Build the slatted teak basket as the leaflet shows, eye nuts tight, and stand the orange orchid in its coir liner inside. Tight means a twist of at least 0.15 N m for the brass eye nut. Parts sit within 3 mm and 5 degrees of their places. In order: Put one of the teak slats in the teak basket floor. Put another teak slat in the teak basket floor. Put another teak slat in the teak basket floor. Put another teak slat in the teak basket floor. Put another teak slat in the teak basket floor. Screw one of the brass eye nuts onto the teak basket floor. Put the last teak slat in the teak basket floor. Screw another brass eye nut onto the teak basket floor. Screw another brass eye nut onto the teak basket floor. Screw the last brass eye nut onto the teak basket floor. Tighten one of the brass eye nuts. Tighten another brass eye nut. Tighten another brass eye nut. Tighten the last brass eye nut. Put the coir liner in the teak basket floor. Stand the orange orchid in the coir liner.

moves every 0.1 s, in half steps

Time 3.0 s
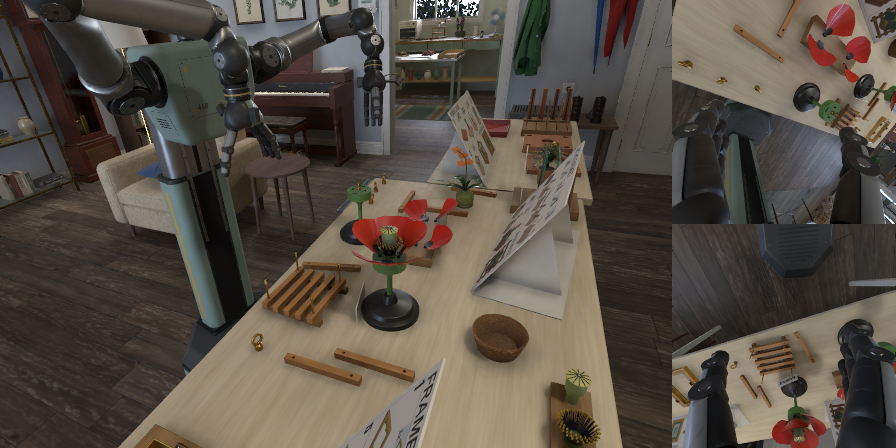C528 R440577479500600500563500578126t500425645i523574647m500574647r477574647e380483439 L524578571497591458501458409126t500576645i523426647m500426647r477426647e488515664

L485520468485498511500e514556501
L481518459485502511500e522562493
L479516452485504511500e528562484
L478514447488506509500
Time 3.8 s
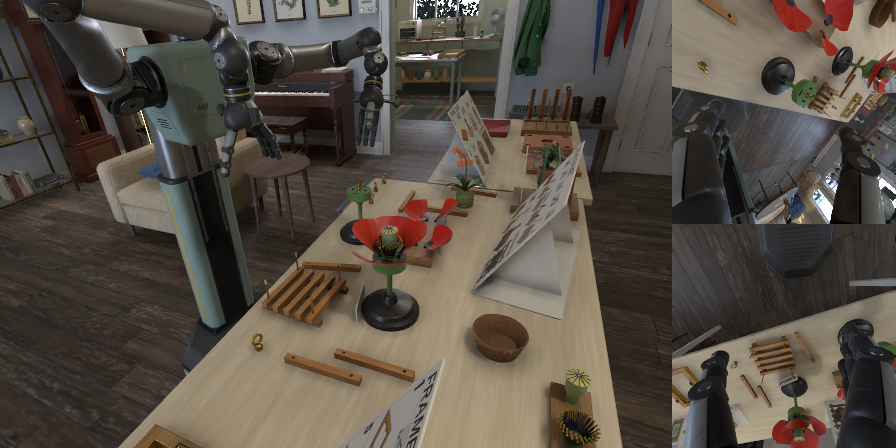C528 R440577479500600500563500578126t500425645i523574647m500574647r477574647e380483439 L516584549480580444501443418126t500576645i523426647m500426647r477426647e498536656

L465500440497516503500e538514452
L465498449498518500500e536508453
L465496457500520498500e534500453
L467496465501522494500e529488457
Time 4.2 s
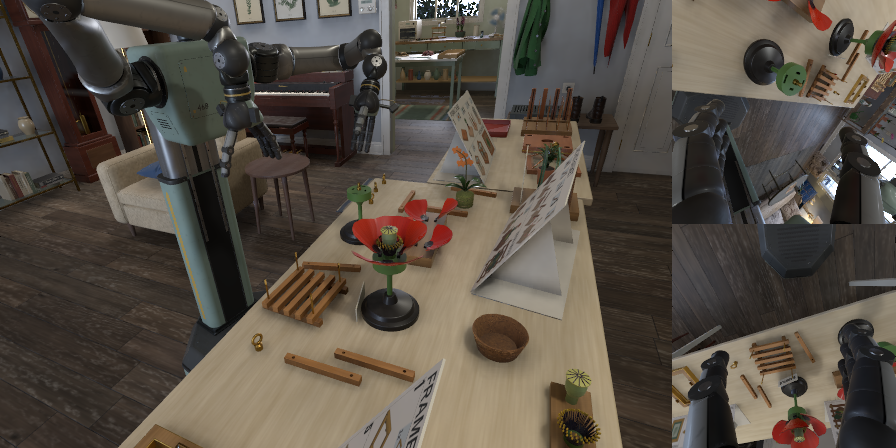C528 R440577479500600500563500578126t500425645i523574647m500574647r477574647e380483439 L509585538472580446491442419126t500576645i523426647m500426647r477426647e506538646

L469494474504522493500e524478460
L470494480506522491500e524474460
L474494488507522489500e521472464
L479494495507520489500e514470468
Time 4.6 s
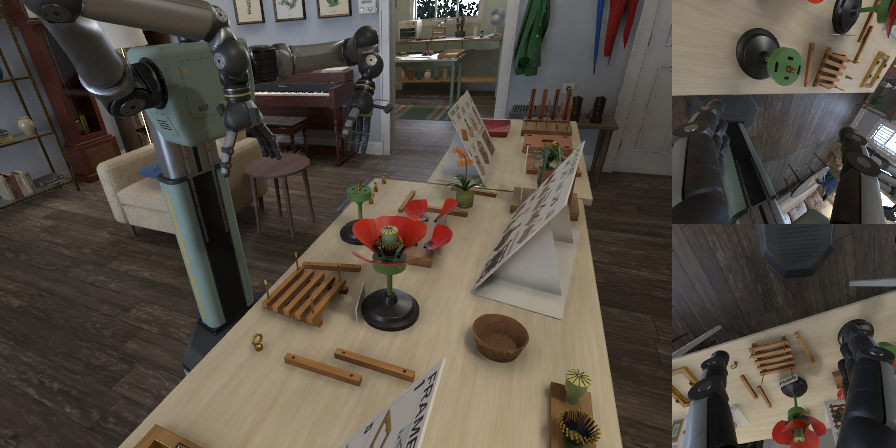C528 R440577479500600500563500578126t500425645i523574647m500574647r477574647e379483439 L503584533469583454474446420126t500576645i523426647m500426647r477426647e510532638

L484494500509520490500e514466468
L486494505511518488500e513462472
L490492508511518486500e509456471
L493494511511516486500e506454477
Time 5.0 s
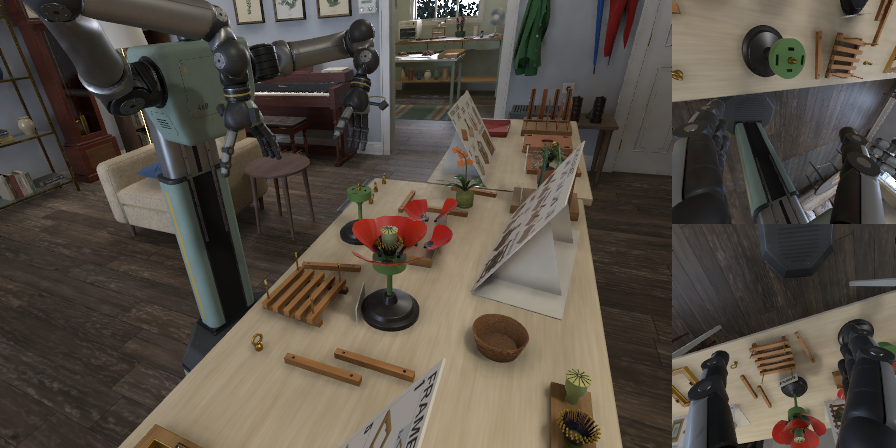C528 R440577479500600500563500578126t500425645i523574647m500574647r477574647e380483439 L501583534471589465458455421126t500576645i523426647m500426647r477426647e512524633

L499494514511514486500e503456478
L502492517511512488500e500456484
L504490517511512488500e498454483
L508490520511510486500e496456483
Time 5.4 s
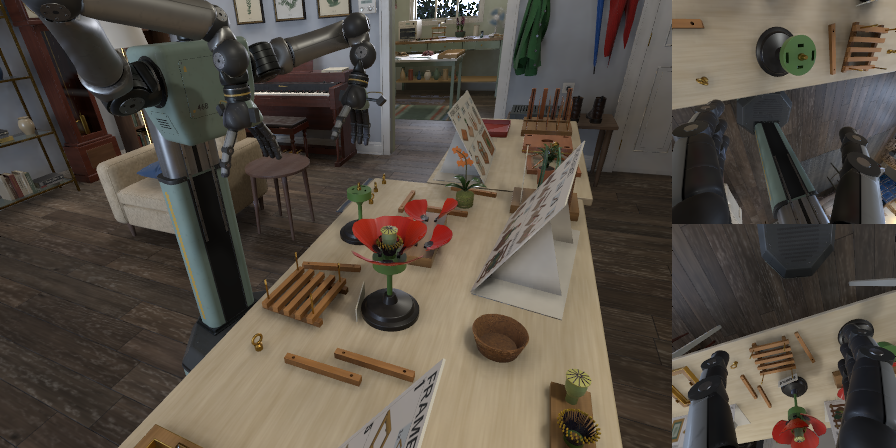C528 R440577479500600500563500578126t500425645i523574647m500574647r477574647e380483439 L502582538477594474447466422126t500576645i523426647m500426647r477426647e512514630

L511488523511510486500e493456486
L511488523511508488500e491456488
L512486526511506488500e490460489
L512486526511504488500e490460491
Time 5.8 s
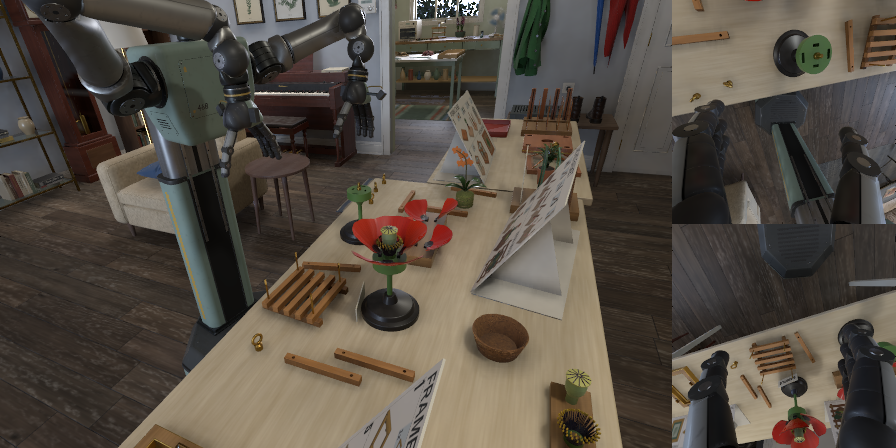C528 R440577479500600500563500578126t500425645i523574647m500574647r477574647e380483439 L505580543484597484440477424126t500576645i523426647m500426647r477426647e510505628

L512486526511504490500e488460491
L514486526511504490500e487464493
L515486524511502490500e487466495
L513486524508500492500e486468497
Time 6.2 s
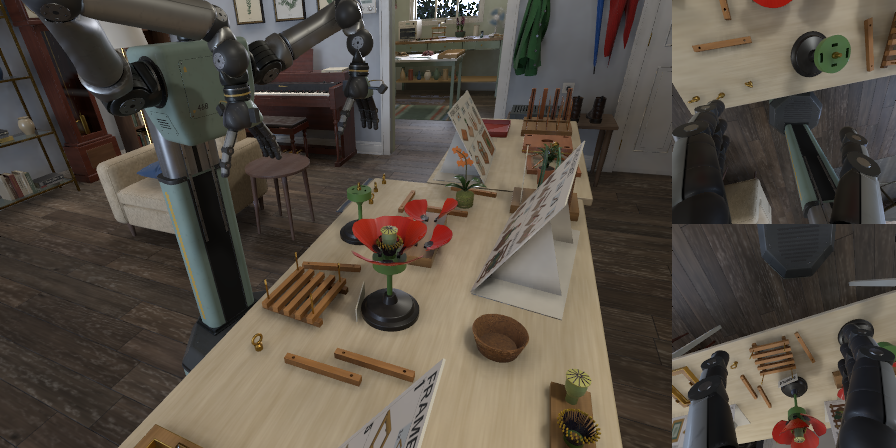C528 R440577479500600500563500578126t500425645i523574647m500574647r477574647e380483439 L508577549491599491437488424126t500576645i523426647m500426647r477426647e507498628

L511486523508500492500e488472499
L509486523508500494500e488474497
L509488521506500493500e488478497
L508488516506500493500e490480500
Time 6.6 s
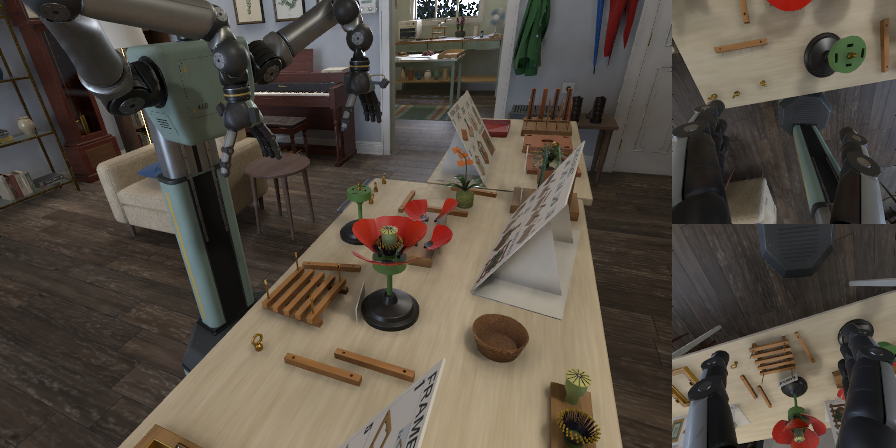C528 R440577479500600500563500578126t500425645i523574647m500574647r477574647e380483439 L511575554496600496436495423126t500576645i523426647m500426647r477426647e504492629

L507490516505500495500e490482498
L505490514505500497500e492484498
L504492511503500497500e494488499
L502494509e497494497
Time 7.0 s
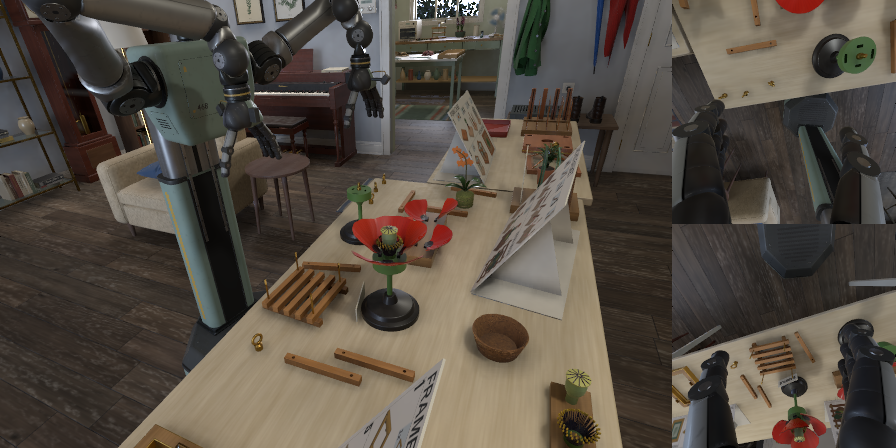C528 R440577479500600500563500578126t500425645i523574647m500574647r477574647e380483439 L513573556499600499436499423126t500576645i523426647m500426647r477426647e502489629

L501496506502500499500e497494497
L499496504
hold
hold
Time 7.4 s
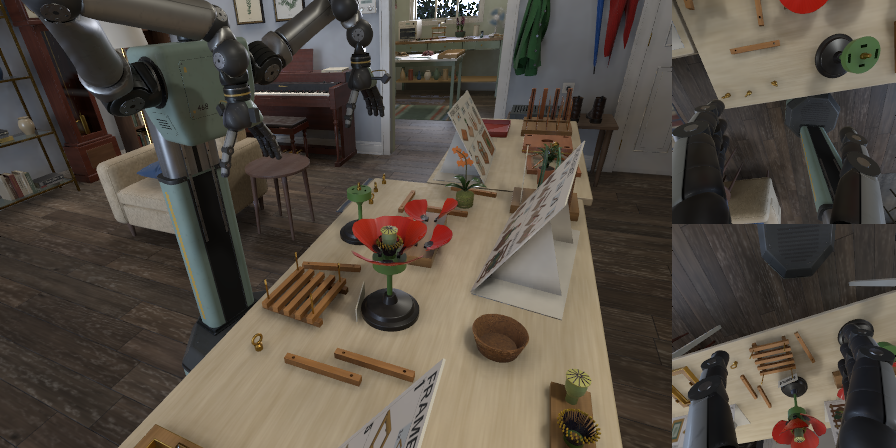C528 R440577479500600500563500578126t500425645i523574647m500574647r477574647e380483439 L514573557500600500436500423126t500576645i523426647m500426647r477426647e501489629

hold
hold
L496498499
L494496501
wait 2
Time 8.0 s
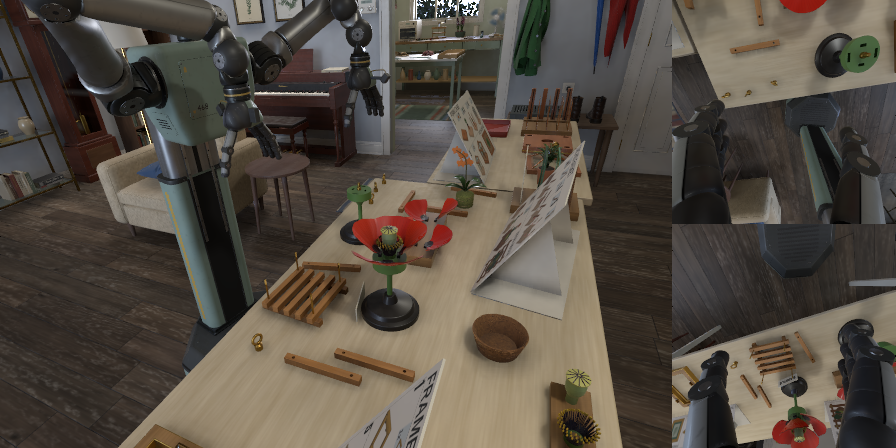C528 R440577479500600500563500578126t500425645i523574647m500574647r477574647e380483439 L513572557500600500436500423126t500576645i523426647m500426647r477426647e501489629

hold
R506510510500498500500t500502500i500498500m500498500r500498500
R514526520500494500500t500506500i500494500m500494500r500494500
R529550536500490500500t500509500i500491500m500491500r500491500
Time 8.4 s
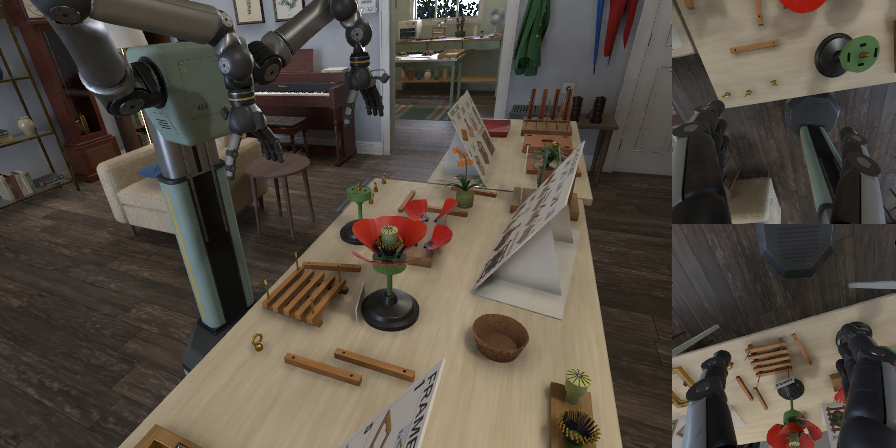C528 R443581481500600500560500580124t500428645i523570647m500570647r477570647e383484440 L513572557500600500436500423126t500576645i523426647m500426647r477426647e501489629

R544570549500486500500t500510500i500490500m500490500r500490500
R550584559500482500500t500510500i500490500m500490500r500490500
R551586561500480498500t500508500i500489500m500489500r500489500e602542537
R545576554500484498500t500507499i500489499m500489499r500489499
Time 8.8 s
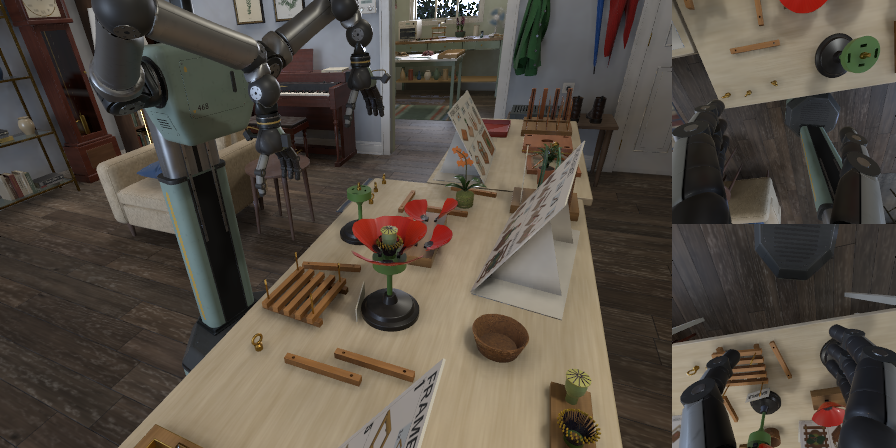C528 R454600494499600499549501587100t500439646i523557647m500557647r477557647e404492446 L513572557500600500436500423126t500576645i523426647m500426647r477426647e501488629

R533558543500488498500t500506499i500489499m500489499r500489499
R520540529500490498500t500506500i500490500m500490500r500489500
R510524517500494498500t500507499i500489500m500489500r500489500
R504510507t500508499i500489500m500489500r500489500
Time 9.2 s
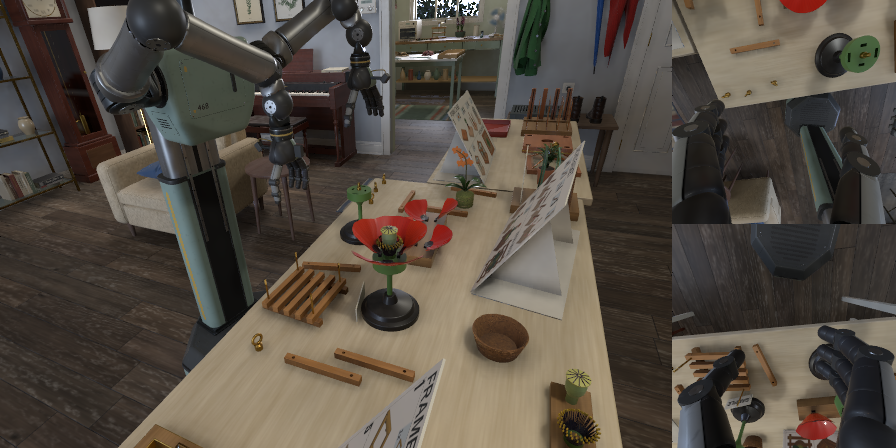C528 R458608500499600499544501590081t500446645i523544647m500544647r477544647e415498451 L513572557500600500436500423126t500576645i523426647m500426647r477426647e501488629

Rt500510500i500488500m500488500r500488500
Rt500510500i500488500m500488500r500488500
Rt500510500i500488500m500488500r500488500
Rt500510500i500488500m500488500r500488500
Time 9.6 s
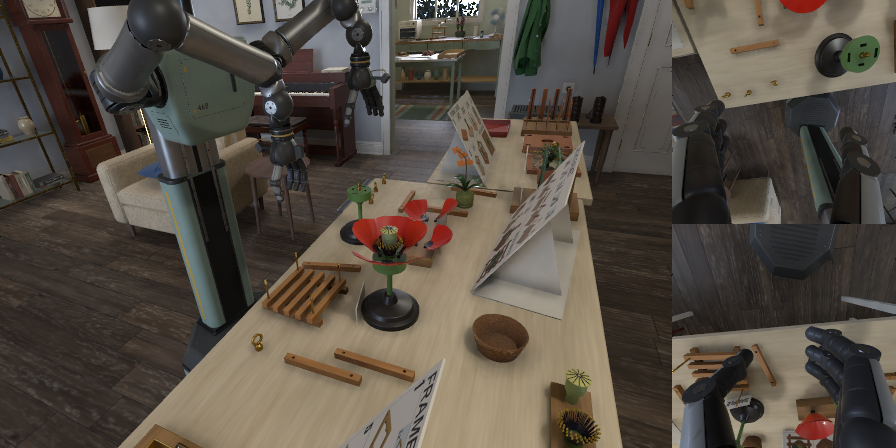C528 R459608500500600500544500590058t500456645i523531647m500531647r477531647e415498451 L513572557500600500436500423126t500576645i523426647m500426647r477426647e501488629

Rt500510500i500494500m500494500r500495500
R496498499t500511500i500495500m500495500r500495500
Rt500511500i500496500m500496500r500496500
R496498499t500512500
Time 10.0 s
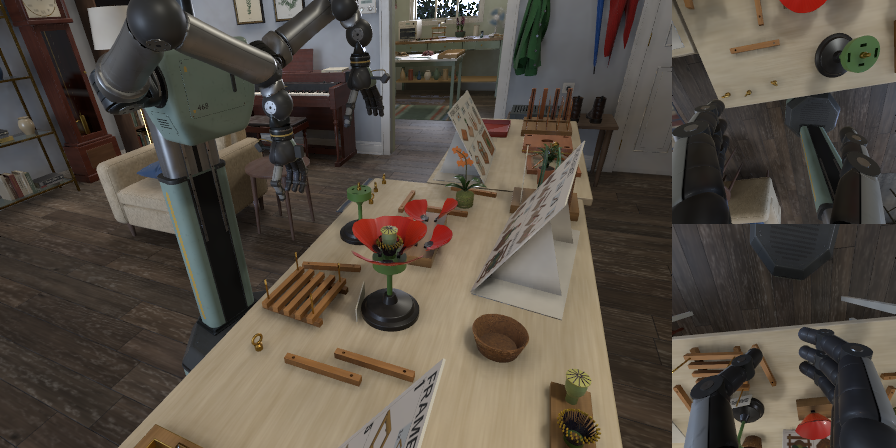C528 R458608500500600500544500590040t500467645i523524646m500524646r477524646e415498451 L513572557500600500436500423126t500576645i523426647m500426647r477426647e501488629

R496498499t500503500i500498500m500498500r500498500
Rt500510498i500494499m500494499r500494499
Rt500502500i500499500m500499500r500500501
Rt500502500r500500501 B502498500
